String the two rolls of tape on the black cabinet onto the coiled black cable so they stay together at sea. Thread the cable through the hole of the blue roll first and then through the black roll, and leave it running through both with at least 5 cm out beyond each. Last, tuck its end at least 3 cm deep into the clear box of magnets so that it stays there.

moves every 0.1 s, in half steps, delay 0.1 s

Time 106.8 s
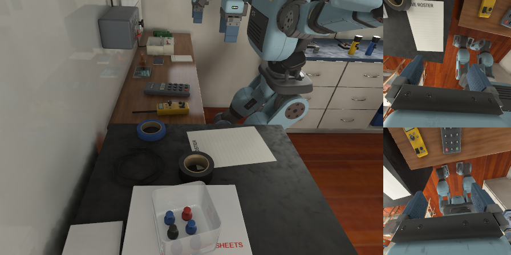C537 R508569547500600500494500600094e498524647 L532560453500600500494500600094e611517392

hold
L499500498
L495502493501498502500
L489504484502496503500
L481506472503494505500
L475512461505490507500
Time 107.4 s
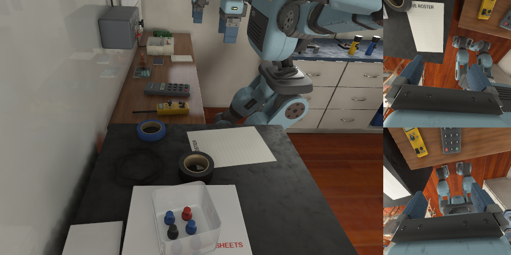C537 R508569547500600500494500600094e498524647 L530560452499600501492499600094e611520391

L468518451506488508500
L463524443506488508500
L458534439506486508500
L454544437507484507500
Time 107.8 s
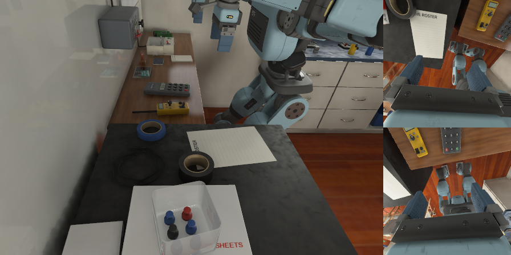C537 R508569547500600500494500600094e498524647 L524564441493600505484494599094e611533388

L450556435506484505500
L446568437505484504500e478594493
L443578447506484501500e468606500
L440588456504486499500e459606507
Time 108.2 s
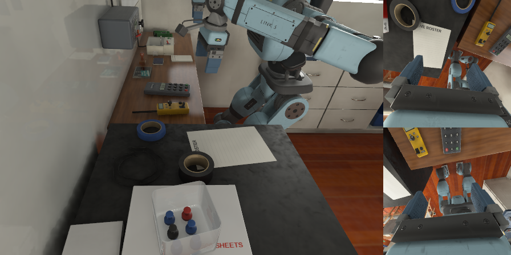C537 R508569547500600500494500600094e498524647 L513576427488599510473487595094e608553386

L437594469502490499500e447600515
L433600484500492497500e442600521
L433600498499494496500e435592529
L433596513497496492500e431582534
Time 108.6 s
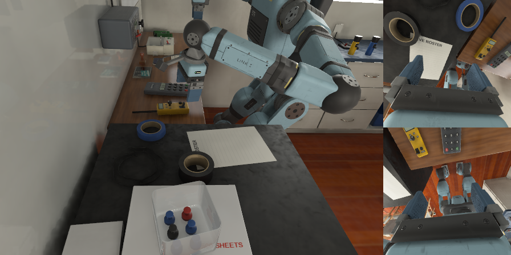C537 R508569547500600500494500600094e498524647 L498597420489599512464485592094e597576389

L432592525495500493500
L436582535494502495500
L441574541491504494500
L445562543491504494500
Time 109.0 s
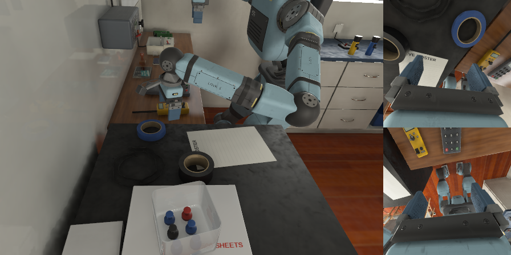C537 R508569547500600500494500600094e498523647 L484617425495599509463490592094e581593397

L452550543492504496500
L460540540493506497500
L468532535493504497500
L475522527493504497500
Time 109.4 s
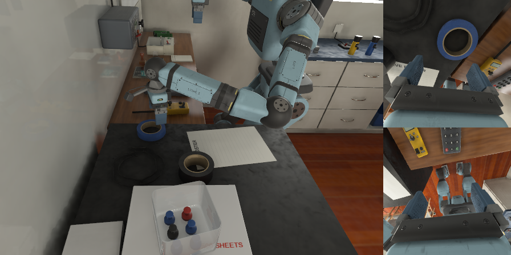C537 R508569547500600500494500600094e498523647 L473629435499600503467497594094e568601406

L484512519
L493506507
L498502501
hold
